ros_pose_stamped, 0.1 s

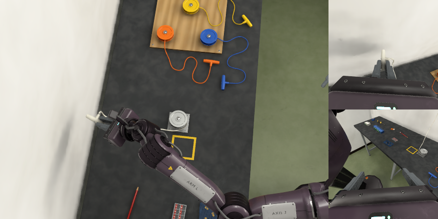R 321 -56 317, -11 77 -63, 99 17 2, 110. L 703 614 371, 76 33 -57, 40 -92 0, 12. Camera 53 776 1854, 35 -21 -91, -61 -79 -5
right_pose: {position: {x: 0.3206, y: -0.0561, z: 0.3167}, orientation: {x: -0.579, y: -0.692, z: -0.286, w: 0.323}}
right_gripper: {position: 0.1100}
left_pose: {position: {x: 0.7026, y: 0.6145, z: 0.3712}, orientation: {x: -0.867, y: -0.180, z: -0.455, w: 0.094}}
left_gripper: {position: 0.0125}

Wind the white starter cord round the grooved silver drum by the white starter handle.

right_pose: {position: {x: 0.3209, y: -0.0556, z: 0.3167}, orientation: {x: -0.579, y: -0.692, z: -0.287, w: 0.323}}
left_pose: {position: {x: 0.7522, y: 0.5884, z: 0.3721}, orientation: {x: -0.864, y: -0.161, z: -0.470, w: 0.088}}
left_gripper: {position: 0.0000}
